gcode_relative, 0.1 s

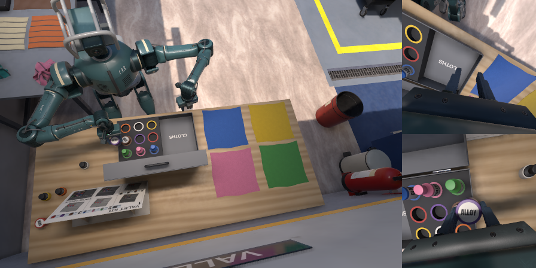R 382 -119 148, 26 -4 -97, -15 -99 1, 50. L 365 319 205, 2 -1 -100, 1 100 -1, 36. Base. Camera 829 85 1287, -25 22 -94, 41 91 10

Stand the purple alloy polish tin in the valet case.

T1 G91 G1 X0.7 Y21.2 Z-1.0 A-0.1 B0.1 C-0.3 S45.4
